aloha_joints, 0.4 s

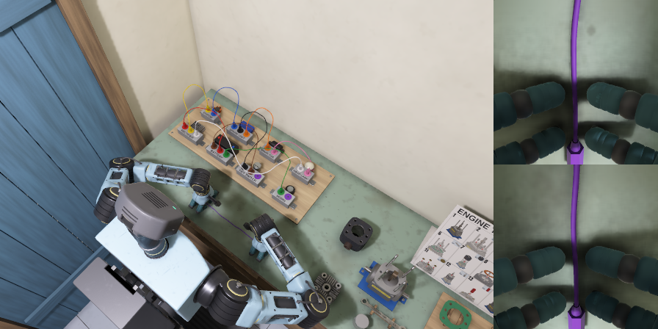R joints 43 46 -70 122 54 -96 71, 349 -153 -6, 0 -7 -100, 100 -3 0, 12, tips 19 -14 109, 19 14 109, -19 15 109, -19 -15 109. L joints 38 47 -64 121 52 -98 63, 358 167 -6, 0 7 -100, -100 3 0, 13, tips 19 15 109, 19 -15 109, -19 -15 109, -19 15 109. Torso joints 697. Base. Camera -46 -428 1408, 40 34 -85, 61 -79 -3
[0.658, 0.814, -1.112, 2.116, 0.903, -1.707, 1.103, 0.12, 0.019, 0.015, 0.109, 0.019, -0.015, 0.109, -0.019, -0.015, 0.109, -0.019, 0.015, 0.109, 0.746, 0.807, -1.225, 2.129, 0.938, -1.674, 1.233, 0.11, 0.019, -0.014, 0.109, 0.019, 0.014, 0.109, -0.019, 0.015, 0.109, -0.019, -0.015, 0.109, 0.697, 0.000, 0.000, 0.000]

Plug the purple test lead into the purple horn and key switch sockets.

[0.657, 0.813, -1.113, 2.112, 0.901, -1.703, 1.100, 0.05, 0.019, 0.010, 0.110, 0.019, -0.010, 0.109, -0.019, -0.010, 0.109, -0.019, 0.010, 0.109, 0.743, 0.806, -1.227, 2.124, 0.934, -1.669, 1.230, 0.03, 0.019, -0.009, 0.109, 0.019, 0.009, 0.109, -0.019, 0.010, 0.109, -0.019, -0.010, 0.109, 0.697, 0.000, 0.000, 0.000]
